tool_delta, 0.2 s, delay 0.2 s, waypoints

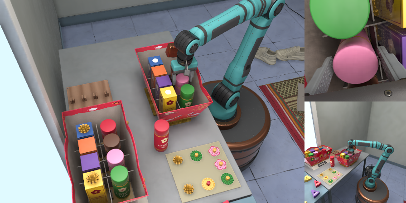R 145 1043 992, 0 100 0, -96 -1 -27, 72. Base. Camera 1188, 0 77 64, 100 -1 0

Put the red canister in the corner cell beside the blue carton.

R534525437501500500500 B500500500
